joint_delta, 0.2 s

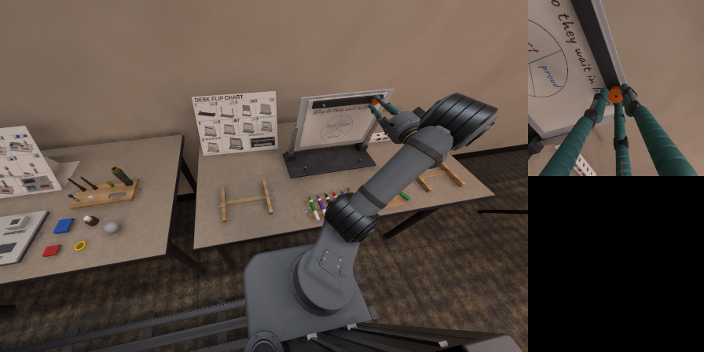R joints 43 24 32 115 82 92 -111, 608 -415 333, 100 0 0, 0 40 92, 29. Torso joints 688. Base. Camera 14 155 734, 60 -11 -79, -17 -98 0

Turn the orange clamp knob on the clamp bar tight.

R507490499504506499729471
